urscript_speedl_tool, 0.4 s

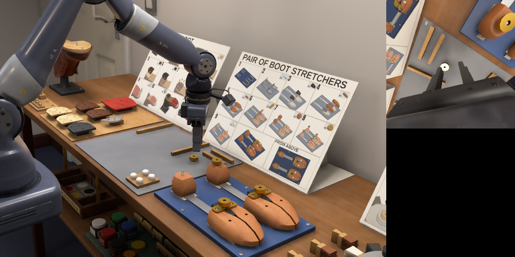R 20 515 1221, 0 100 0, -11 0 -99, 40. Base. Camera 577, 1 36 93, 100 -2 0

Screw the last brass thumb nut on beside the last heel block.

speedl(in_tool([-0.021, -0.045, 0.038, -0.01, 0.00, -0.87]), a=5)
rq_move(162)
set_base([0.000, 0.000, 0.000])
